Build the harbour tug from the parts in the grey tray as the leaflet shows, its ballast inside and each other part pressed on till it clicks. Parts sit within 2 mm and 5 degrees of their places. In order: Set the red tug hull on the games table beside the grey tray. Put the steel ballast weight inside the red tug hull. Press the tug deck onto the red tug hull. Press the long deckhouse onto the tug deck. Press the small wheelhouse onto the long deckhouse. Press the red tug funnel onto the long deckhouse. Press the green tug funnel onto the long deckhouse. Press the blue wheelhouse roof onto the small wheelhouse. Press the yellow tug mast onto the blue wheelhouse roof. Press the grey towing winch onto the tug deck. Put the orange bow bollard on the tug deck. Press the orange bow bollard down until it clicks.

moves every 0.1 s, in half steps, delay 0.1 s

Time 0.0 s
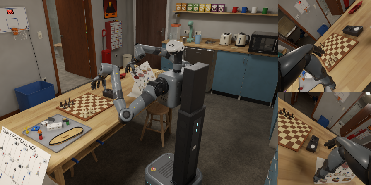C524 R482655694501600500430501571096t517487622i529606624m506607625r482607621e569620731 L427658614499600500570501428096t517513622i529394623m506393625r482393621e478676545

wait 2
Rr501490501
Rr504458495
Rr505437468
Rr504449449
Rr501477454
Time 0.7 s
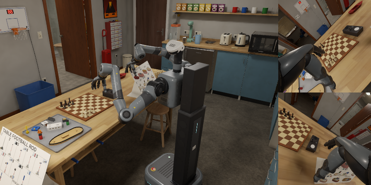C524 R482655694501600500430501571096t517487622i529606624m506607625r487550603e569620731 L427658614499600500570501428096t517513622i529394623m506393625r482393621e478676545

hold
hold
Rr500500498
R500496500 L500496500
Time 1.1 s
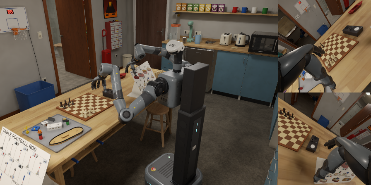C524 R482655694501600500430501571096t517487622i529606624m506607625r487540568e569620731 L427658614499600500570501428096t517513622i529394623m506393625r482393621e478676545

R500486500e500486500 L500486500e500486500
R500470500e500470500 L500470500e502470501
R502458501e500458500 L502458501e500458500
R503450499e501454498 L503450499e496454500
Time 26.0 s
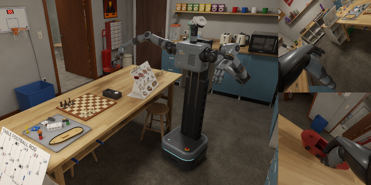C524 R424686826501600500421501561007t517537623i525560625m506559625r486543556e518594804 L633626584500600499569501572096t517513622i529394623m506393625r482393621e699645636

B552500504
B555500504
B559500504
B561500504
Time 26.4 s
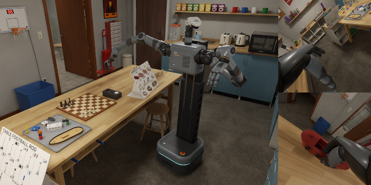C524 R407686807501600500420501561007t517537623i525560625m506559625r486543556e501594786 L619626567500600499568501573096t517513622i529394623m506393625r482393621e683644619

B564501505
B567501506
B569501504
B570500502
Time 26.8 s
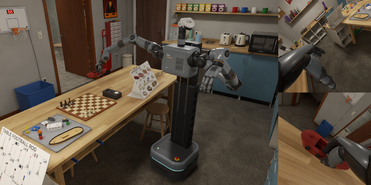C524 R385686782501600500419501559007t517537623i525560625m506559625r486543556e480594762 L602626546500600499567501574096t517513622i529394623m506393625r482393621e665644599

B571500503
B572500505
B574501506
B575501506
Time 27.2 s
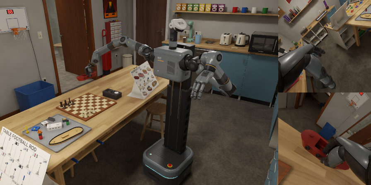C524 R364686756501600500419501558007t517537623i525560625m506559625r486543556e458594737 L583626523500600499566501575096t517513622i529394623m506393625r482393621e646644576

Rt504528487i499482492 B575501505
B574500503
B574500503
B573500504
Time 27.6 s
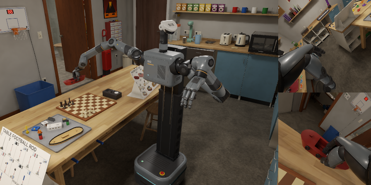C524 R341686728501600500418501557006t517537623i525560625m506559625r486543556e435594711 L563626498500600499565501576096t517513622i529394623m506393625r482393621e625644552

B572500506
B571500506
B569501506
B567501505
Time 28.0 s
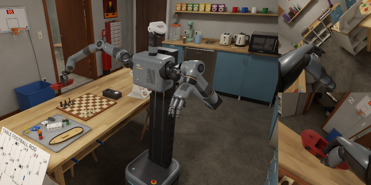C524 R319687701501600500417501556006t517537623i525560625m506559625r486543556e414594685 L545626474500600499564501577096t517513622i529394623m506393625r482393621e607644530

B565500503
B562500502
B560500503
B557500505
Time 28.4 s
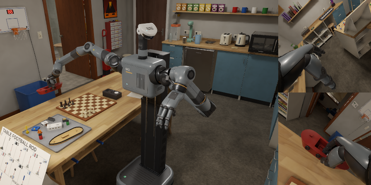C524 R300686676501600500416501555006t517537623i525560625m506559625r486543556e396594662 L529626452500600499563501578096t517513622i529394623m506393625r482393621e590644509

B554500504
B550500504
B547500504
B543500504
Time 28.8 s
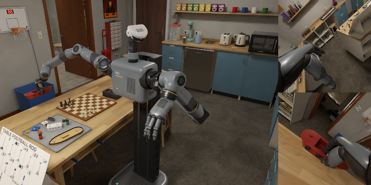C524 R285687656501600500416501554006t517537623i525560625m506559625r486543556e381594643 L516626434500600499562501578096t517513622i529394623m506393625r482393621e577644492

B538500503
B534500502
B530500502
B526500502
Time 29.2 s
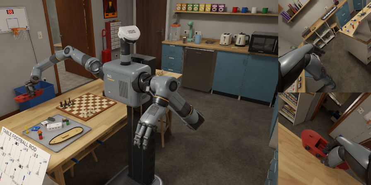C524 R274687641501600500415501553006t517537623i525560625m506559625r486543556e371594630 L507626422500600499562501579096t517513622i529394623m506393625r482393621e568644481

B521500502
B516500501
B511500501
B507500500
